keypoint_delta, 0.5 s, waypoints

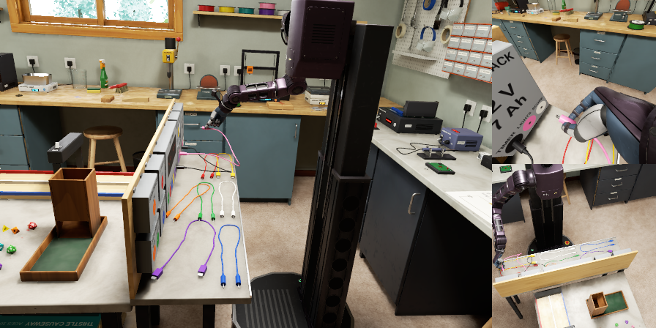R -150 465 1562, -52 77 -36, -17 32 93, 1, tips 17 30 104, 13 49 105, 6 38 53, -8 36 48, -18 35 43. Base. Camera 611, 2 38 93, 100 -6 0

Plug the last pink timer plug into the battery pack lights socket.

R460561468496501510499499502t500513495i502486495m500500500r499501499l500500500 B500500500
